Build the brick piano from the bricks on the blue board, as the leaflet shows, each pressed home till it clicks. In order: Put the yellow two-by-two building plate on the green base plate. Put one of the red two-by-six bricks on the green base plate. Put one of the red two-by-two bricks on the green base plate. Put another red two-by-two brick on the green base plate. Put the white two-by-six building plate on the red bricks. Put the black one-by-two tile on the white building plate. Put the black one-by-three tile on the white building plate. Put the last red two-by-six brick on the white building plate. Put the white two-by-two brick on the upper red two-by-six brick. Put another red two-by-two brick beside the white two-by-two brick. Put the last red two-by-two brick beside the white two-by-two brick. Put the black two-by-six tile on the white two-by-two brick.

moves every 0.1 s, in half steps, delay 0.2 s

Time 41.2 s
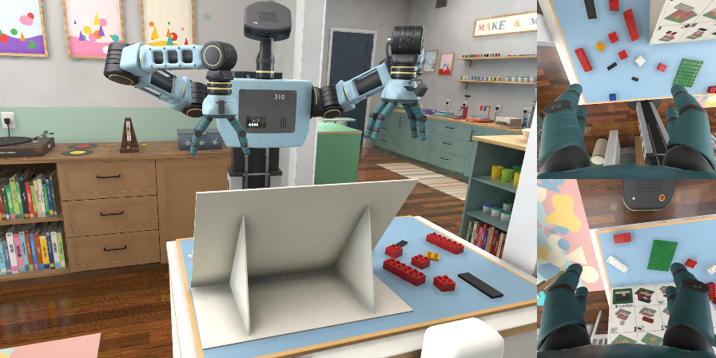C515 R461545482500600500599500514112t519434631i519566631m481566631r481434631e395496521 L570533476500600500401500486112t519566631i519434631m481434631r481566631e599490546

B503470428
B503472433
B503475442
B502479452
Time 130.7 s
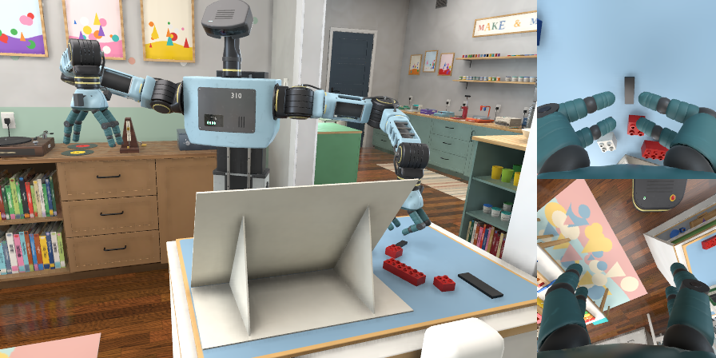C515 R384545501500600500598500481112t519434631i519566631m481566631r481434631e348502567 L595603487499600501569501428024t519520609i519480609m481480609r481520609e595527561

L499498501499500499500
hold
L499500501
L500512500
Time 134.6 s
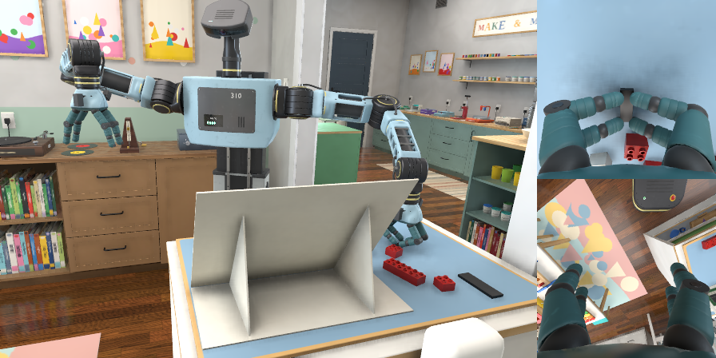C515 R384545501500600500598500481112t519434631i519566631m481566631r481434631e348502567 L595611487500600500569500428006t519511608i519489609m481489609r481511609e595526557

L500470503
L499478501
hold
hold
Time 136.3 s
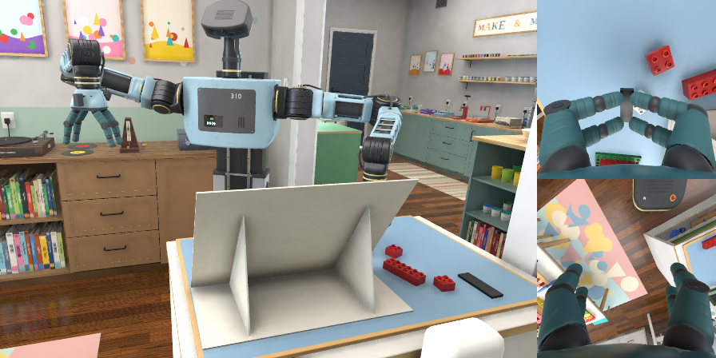C515 R383545501500600500598500481112t519434631i519566631m481566631r481434631e348502567 L564598481501600500500500400006t519511608i519489609m481489609r481511609e594524549

L363500481500624503500e465484404
L361500479500624503500e452480397
Re500502497 L358500479499622501500e439478393
L354500478499616501500
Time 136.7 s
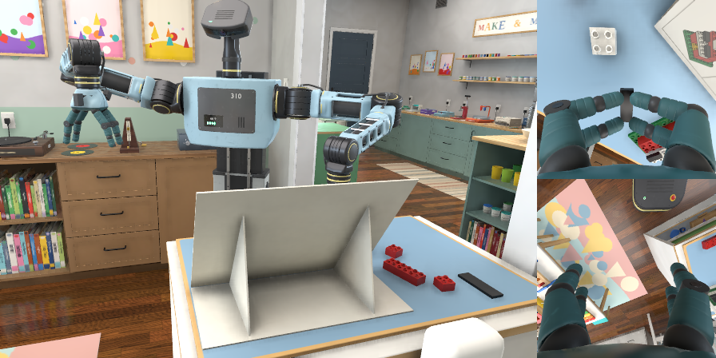C515 R384545501500600500598500481112t519434631i519566631m481566631r481434631e348502567 L540598477501600501431501427006t519511608i519489609m481489609r481511609e588522532

L361500479499600501500
L375502482500578503500
L405508486500552503500
L438514492500528503500
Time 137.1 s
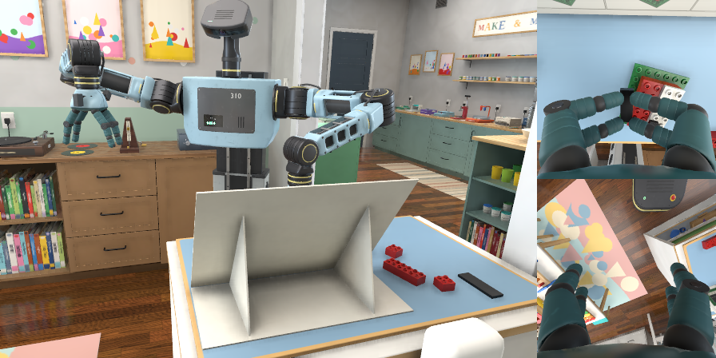C515 R383545501500600500598500481112t519434631i519566631m481566631r481434631e347503567 L516599473501600500402501482006t519511608i519489609m481489609r481511609e575519514

L467514496
L486510500
L494506500
hold
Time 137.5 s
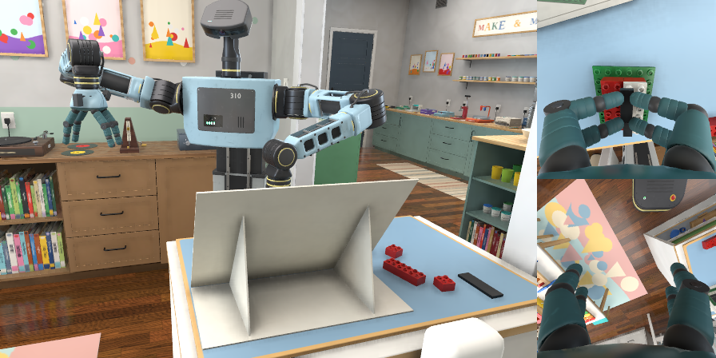C515 R383545501500600500598500481112t519434631i519566631m481566631r481434631e347503567 L507601471500600501400500495006t519511608i519489609m481489609r481511609e569520509

hold
hold
hold
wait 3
L503500503
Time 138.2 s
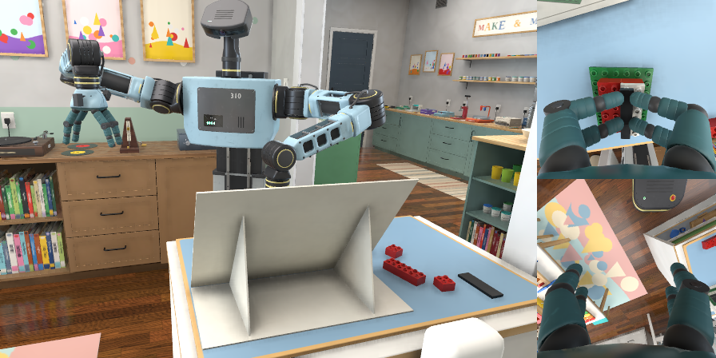C515 R383545501500600500598500481112t519434631i519566631m481566631r481434631e347503567 L507601471500600500400500495006t519511608i519489609m481489609r481511609e568520509

hold
hold
L501498501
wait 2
L500502500
L500506500
L500508500
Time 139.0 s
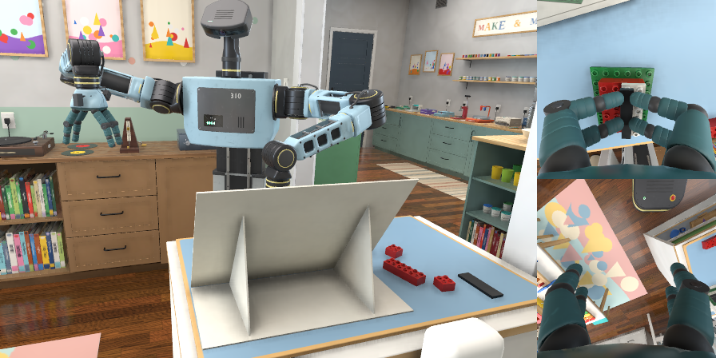C515 R383545501500600500598500481112t519434631i519566631m481566631r481434631e347503567 L507601471500600500400500494006t519511608i519489609m481489609r481511609e569520509

L501508501
L500506503
L500504503
hold
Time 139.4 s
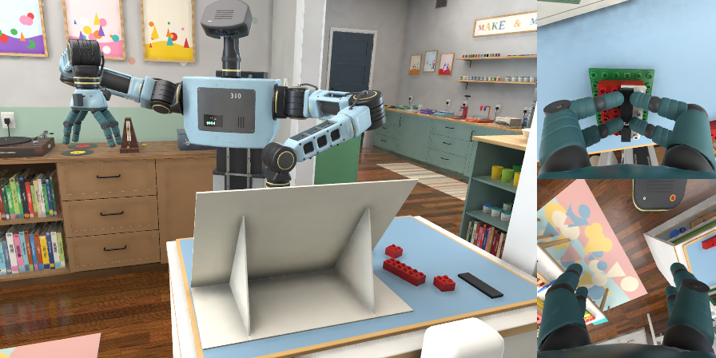C515 R383545501500600500598500481112t519434631i519566631m481566631r481434631e347503567 L507603471500600500400500494006t519511608i519489609m481489609r481511609e568521509

hold
L501498501
L500494503
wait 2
L500502503
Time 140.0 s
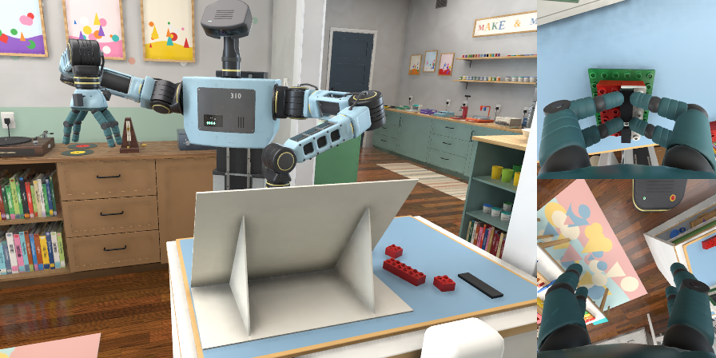C515 R383545501500600500598500481112t519434631i519566631m481566631r481434631e347503567 L507603471500600500400500495006t519511608i519489609m481489608r481511609e568521509

L500506503
L500512503
L500516503
L501518501
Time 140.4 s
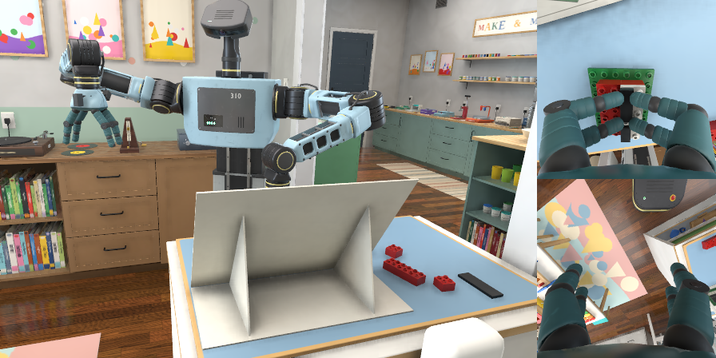C515 R383545501500600500598500481112t519434631i519566631m481566631r481434631e347503567 L507603471500600500400500495006t519511608i519489608m481489608r481511609e568521509

L501518501
L501516501
hold
L503508503
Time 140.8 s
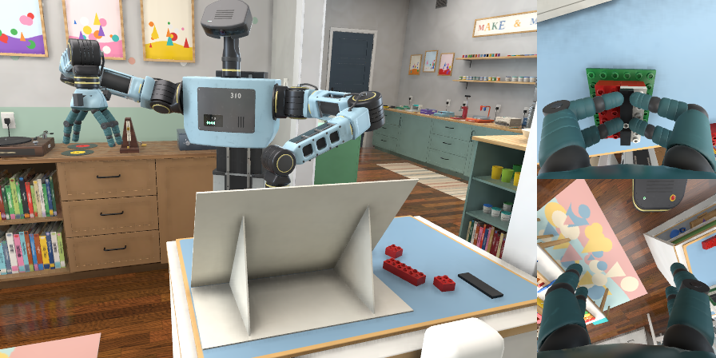C515 R383545501500600500598500481112t519434631i519566631m481566631r481434631e347503567 L507604471500600500400500495006t519511608i519489608m481489608r481511608e568522508

L503500503
L503498503
hold
hold
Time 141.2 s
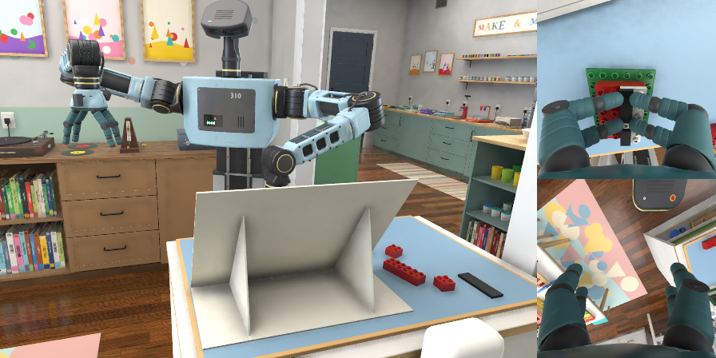C515 R383545501500600500598500481112t519434631i519566631m481566631r481434631e348503567 L507604471500600500400500495006t519511608i519489608m481489608r481511608e568522509

L501496501t500498499i500503498m500504498r500496498
L501494501t500499499i500501499m500501499r500499499
L500492500t500501500i500499500m500499500r500501500
L500488503t500504500i500497500m500496500r500503500
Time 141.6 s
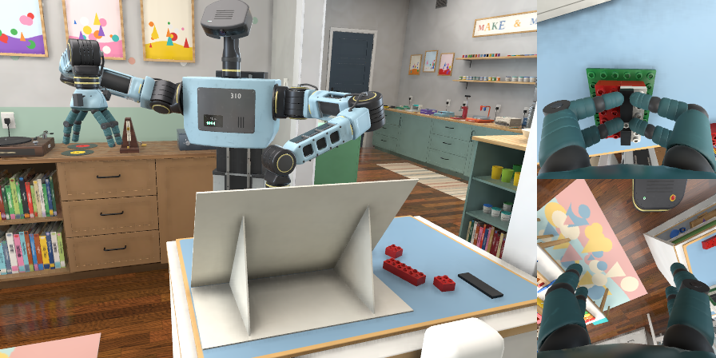C515 R383545501500600500598500481112t519434631i519566631m481566631r481434631e347503567 L507604471500600500400500495006t519511608i519489608m481489608r481511608e568521509

L503472503t500506500i500494500m500494500r500506500
L516456504500498500500t500514503i500485503m500485503r500515503e516482512
L552450501500494500500t500524515i500473517m500474517r500527517e540480533
L595454497500488500500t500530522i500467522m500467522r500533522e562486557
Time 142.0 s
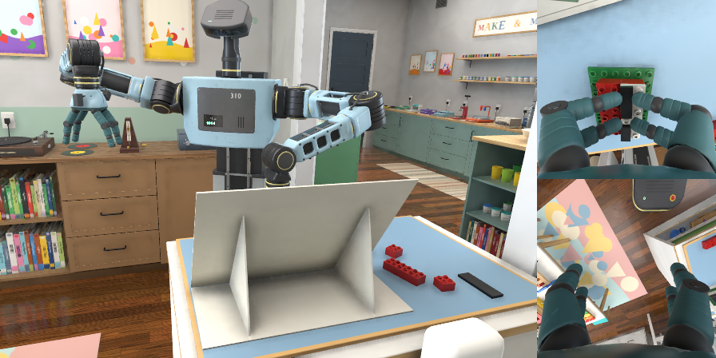C515 R383545501500600500598500481112t519434631i519566631m481566631r481434631e347503567 L507601471500600500400500494015t519516608i519485608m481485608r481515609e569520510

L630468498500482500500t500521517m500475517e572494575
L647482498500478500500t500510507
L653490498501474499500t500505502
L656496498501472499500
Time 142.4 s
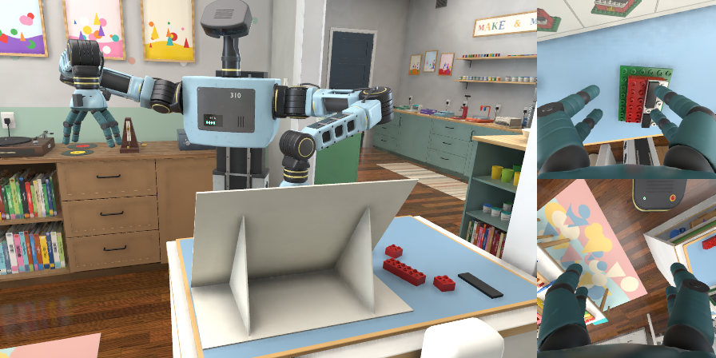C515 R383545501500600500598500481112t519434631i519566631m481566631r481434631e348503567 L524593471499600500401499487078t519547630i519452630m481452630r481548630e582519522

L657498496500470497500
L657500496500470497500
L655500492500470497500e522506552
L653500484500470497500
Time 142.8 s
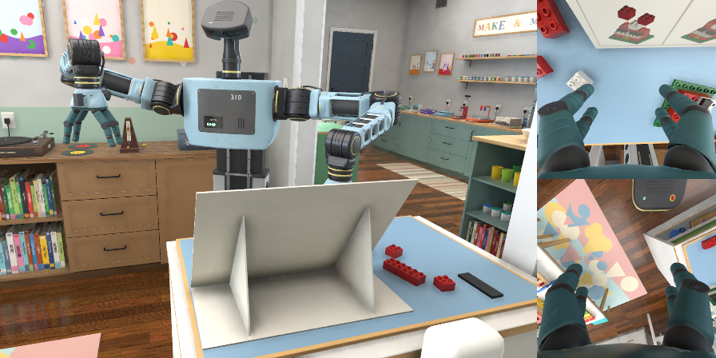C515 R383545501500600500598500481112t519434631i519566631m481566631r481434631e348503567 L551593470499600500405499470085t519551631i519450631m481450631r481550631e590522537

L635500453500472497500
L612500422500476497500
L576500404500482497500
L547502406497486497500
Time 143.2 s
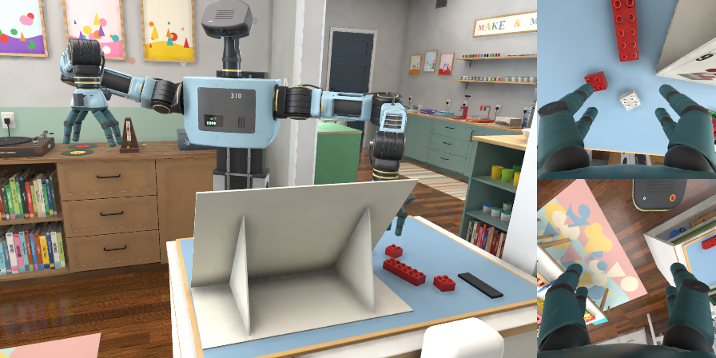C515 R384545501500600500598500481112t519434631i519566631m481566631r481434631e347503567 L577593465499600500411499454085t519551631i519450631m481450631r481550631e590522537

L523510430497492497500
L511516457
L505514480
hold
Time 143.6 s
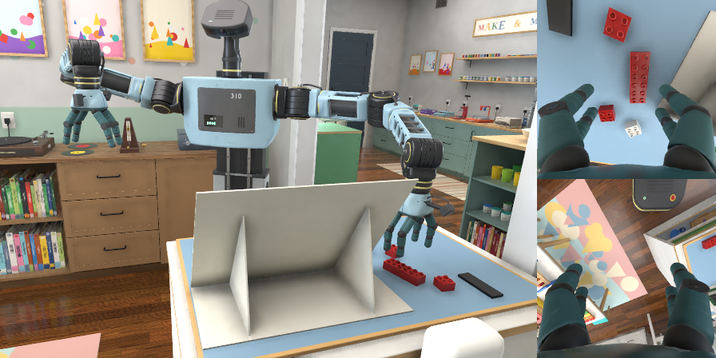C515 R383545500500600500598500481112t519434631i519566631m481566631r481434631e347503567 L586594450499600501415499447085t519551631i519450631m481450631r481550631e583521524

hold
hold
hold
hold
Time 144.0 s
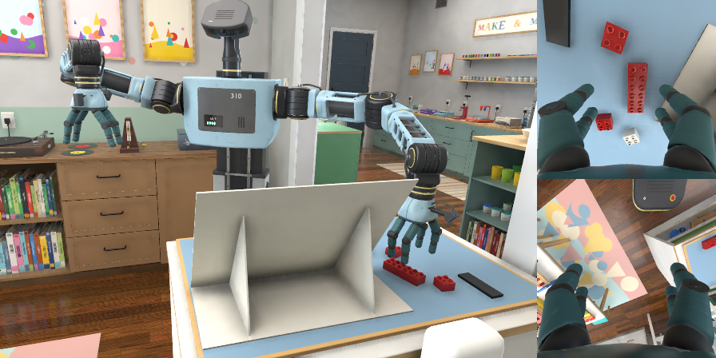C515 R384545501500600500598500481112t519434631i519566631m481566631r481434631e347503567 L586596448500600500415500447085t519551631i519450631m481450631r481550631e582522523

hold
L497498503
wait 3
L500512506
L500528508
L500544508500498500500
L500550508
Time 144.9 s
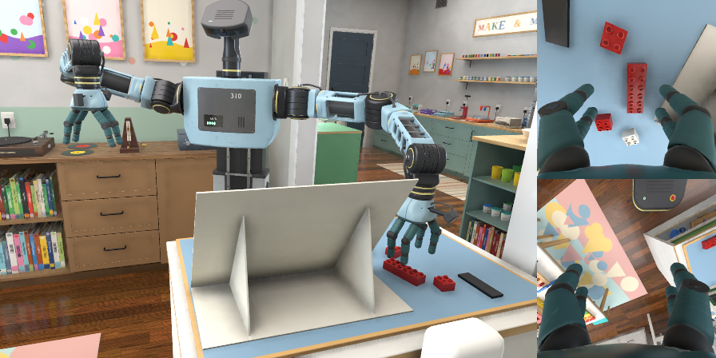C515 R383545501500600500598500481112t519434631i519566631m481566631r481434631e347503567 L586597448500600500415500447085t519551631i519450631m481450631r481550631e582522523

L500546506
L501534504500500500500
L506518506
L511506511
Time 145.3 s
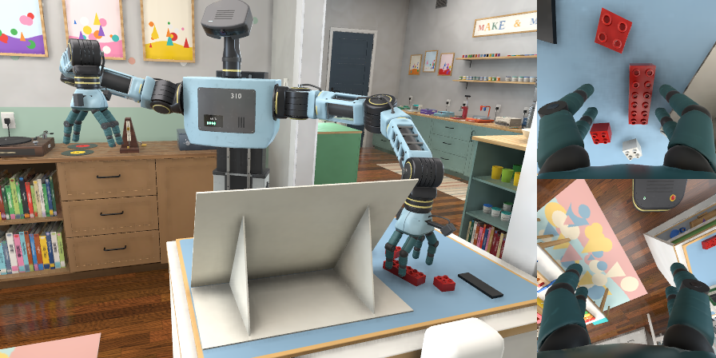C515 R384545501500600500598500481112t519434631i519566631m481566631r481434631e347503567 L586605449500600500416500446085t519551631i519450631m481450631r481550631e581525522

L520500517
L526498519
L527498521
L524498518
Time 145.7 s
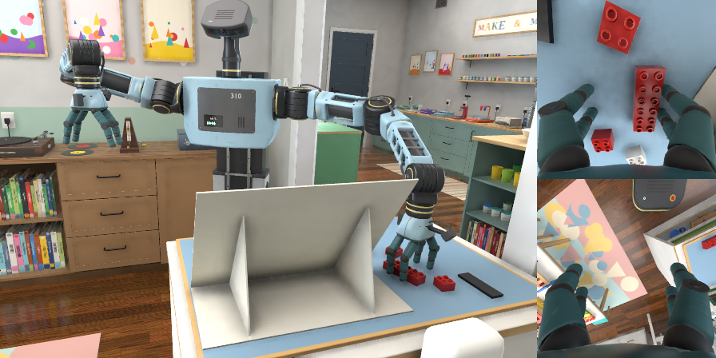C515 R383545501500600500598500481112t519434631i519566631m481566631r481434631e347503567 L589607451500600500416500446085t519551631i519450631m481450631r481550631e582525523

L519498515
L514498511
L506492506
L499484501
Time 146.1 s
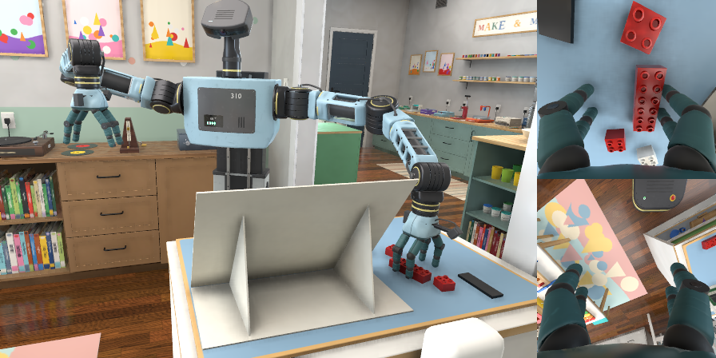C515 R384545501500600500598500481112t519434631i519566631m481566631r481434631e347503567 L593607454500600500416500446085t519551631i519450631m481450631r481550631e584525525

L493470499
L493462499
L494468500
hold
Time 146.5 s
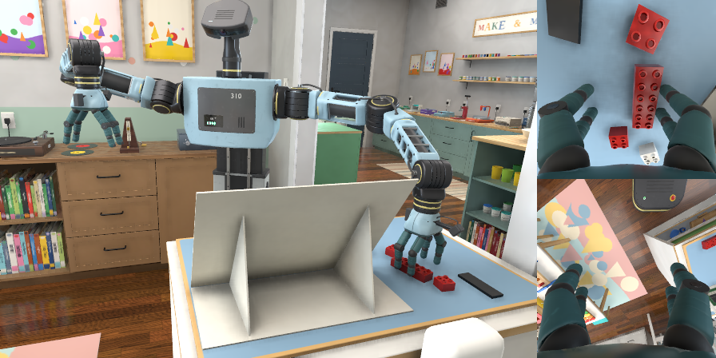C515 R384545501500600500598500481112t519434631i519566631m481566631r481434631e347503567 L593604454500600500416500446085t519551631i519450631m481450631r481550631e584524526

hold
L499498501
hold
L497496500t500494500i500507500m500506500r500494500
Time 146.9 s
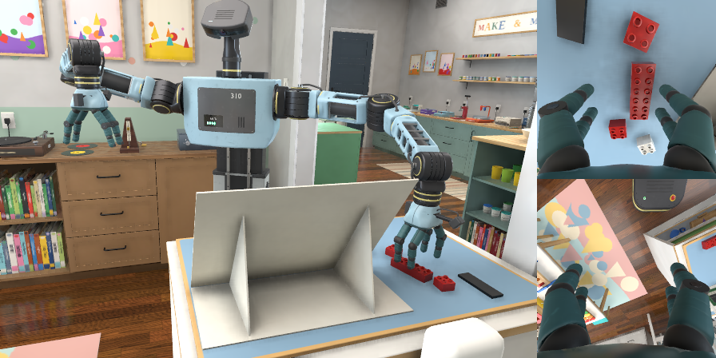C515 R384545501500600500598500481112t519434631i519566631m481566631r481434631e347503567 L593601453500600500416500446085t519551631i519450631m481450631r481550631e585523527

L490492496t500488491i500513489m500512489r500488489e494492489
L480486489t500488488i500513487m500512488r500487488
L476488485t500484483i500516483m500516483r500483483
L474492486t500491493i500507496m500508495r500492495
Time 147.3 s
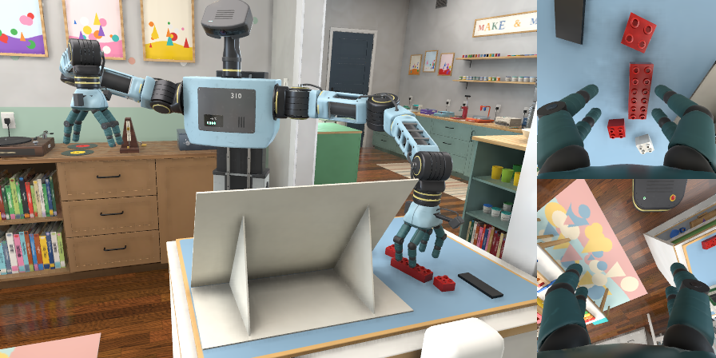C515 R384545501500600500598500481112t519434631i519566631m481566631r481434631e347502567 L591600452500600500416500446062t519539624i519461624m481460624r481540624e584522526

L481496490500502500500t500498499i500504499m500505498r500496498
Lt500497496i500504495m500505495r500496495
Li500504494m500504494
Lm500503495
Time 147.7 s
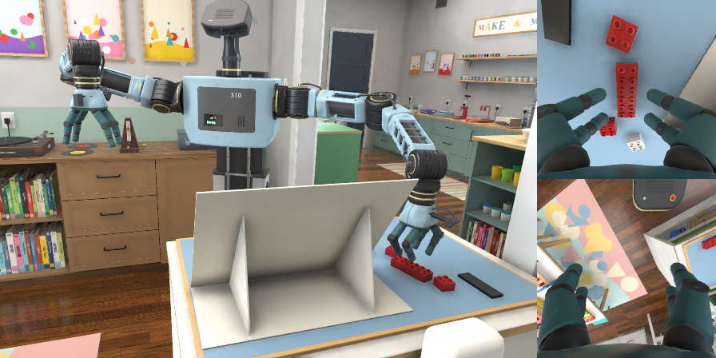C515 R383545501500600500598500481112t519434631i519566631m481566631r481434631e347502567 L588600450500600500415500447045t519531616i519470617m481470617r481530617e583522523

Lt500499499i500502499m500501499r500498499
L500500503i500499500r500501500
L500510503i500500499m500500499r500500499
L500522503m500500499r500500499
L500536503
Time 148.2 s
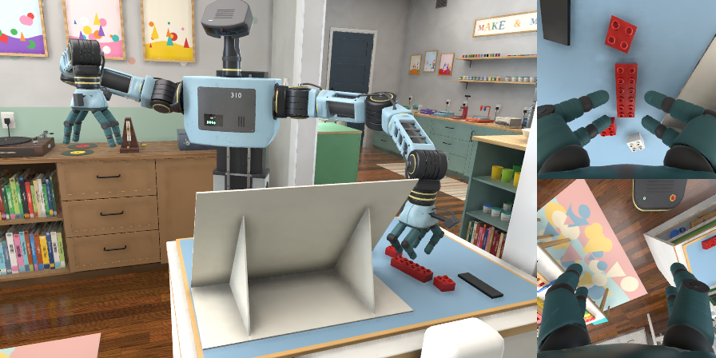C515 R384545501500600500598500481112t519434631i519566631m481566631r481434631e347502567 L588600450500600500415500447039t519527612i519472612m481473612r481528612e582522523

L500542503
L500536503499500499500
L500526503
L499514504
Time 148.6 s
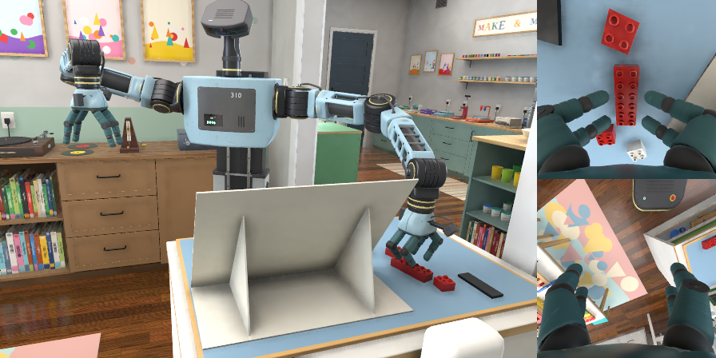C515 R384545501500600500598500481112t519434631i519566631m481566631r481434631e347502567 L588606450500600500415500447038t519527612i519473611m481473612r481527612e581525522

hold
hold
L499498501
hold
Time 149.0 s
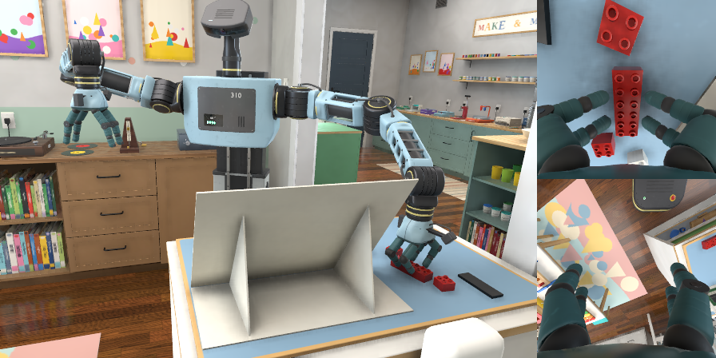C515 R384545501500600500598500481112t519434631i519566631m481566631r481434631e347502567 L588609450500600500415500447038t519527612i519473611m481473612r481527612e581525522

Lt500497498i500503498m500503498r500497498
hold
Lt500498498i500503498m500503498r500497498
Lt500497499i500503499m500503499r500497499
Lt500497499i500504499m500504499r500496499
Lt500496500i500505500m500505500r500495500
Lt500495500i500505500m500505500r500495500
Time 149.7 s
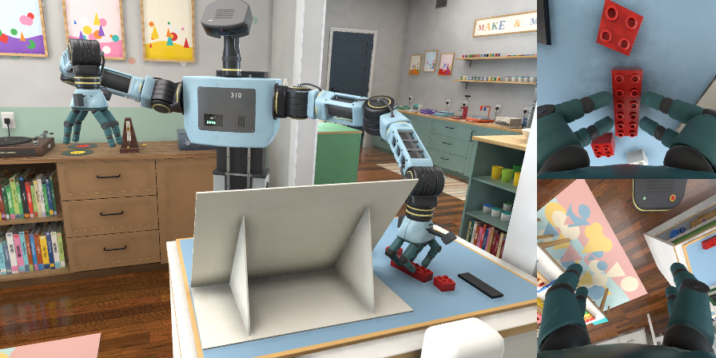C515 R384545501500600500598500481112t519434631i519566631m481566631r481434631e347502567 L588609450500600500415500447030t519523609i519477609m481477609r481523609e581525521

Lt500495500i500505500m500505500r500495500
Lt500499499i500501499m500501499r500499499
Lt500499498i500503498m500504498r500497498
Lt500497498i500505497m500506497r500494497
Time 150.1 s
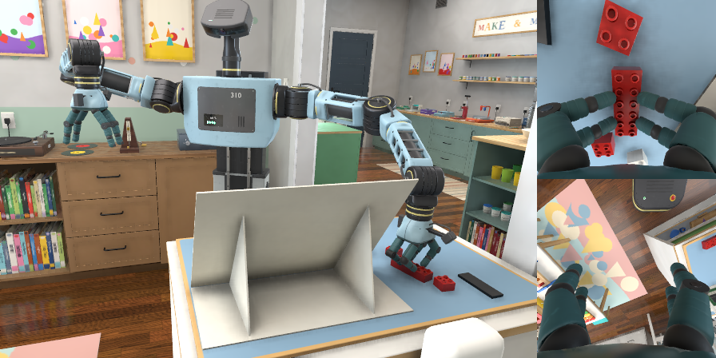C515 R383545501500600500598500481112t519434631i519566631m481566631r481434631e347502567 L588609450500600500415500447021t519518609i519482609m481481609r481519609e581525522

L500494503t500496498i500506497
L499488501m500506497r500494497
L499478501t500496498i500507497m500507497r500493497
L499470501t500495498i500508496m500508496r500492496
L500470503
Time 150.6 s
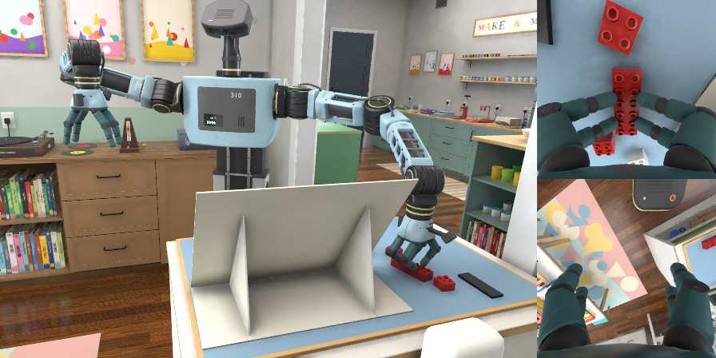C515 R384545501500600500598500481112t519434631i519566631m481566631r481434631e347502567 L588608450500600500415500447020t519518608i519482609m481482609r481518609e581525522

L500472503
hold
hold
hold
